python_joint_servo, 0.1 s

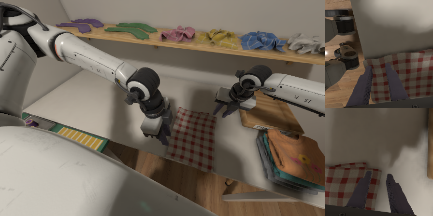R joints 91 25 -100 84 -99 72 -119, 571 -99 840, 24 3 -97, 2 -100 -3, 35. L joints 108 44 -112 133 -88 60 4, 323 94 871, 3 -24 -97, 99 12 0, 29. Torso joints 313. Base. Head 24 49. Camera 141 32 1279, 60 26 -76, 41 -91 0
right.servo_j([1.591, 0.429, -1.747, 1.468, -1.736, 1.255, -2.080])
right.gripper.move(0.035)
left.servo_j([1.883, 0.765, -1.962, 2.327, -1.543, 1.054, 0.071])
left.gripper.move(0.029)
torso.move(0.313)
base.move(0.000, 0.000, 0.000)
head.move(0.418, 0.860)

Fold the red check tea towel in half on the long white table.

right.servo_j([1.591, 0.430, -1.747, 1.469, -1.737, 1.254, -2.078])
left.servo_j([1.876, 0.730, -1.951, 2.305, -1.522, 1.060, 0.031])
